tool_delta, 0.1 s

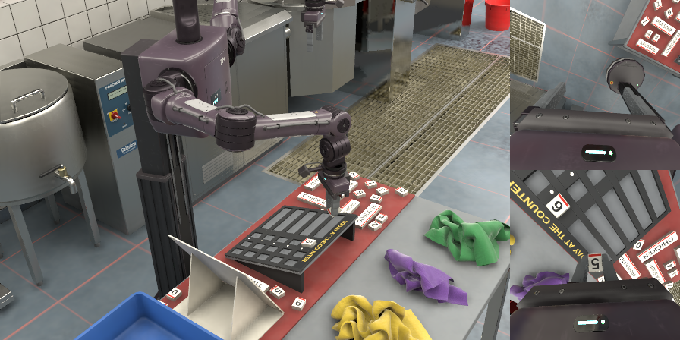R 164 1003 1380, -2 100 5, -31 -5 95, 25. L 171 742 2023, 0 100 0, -35 0 -94, 110. Base. Camera 1145, -3 53 85, 100 6 0

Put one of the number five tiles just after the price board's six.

R537483497498506532491 L500500500500500500500 B500500500
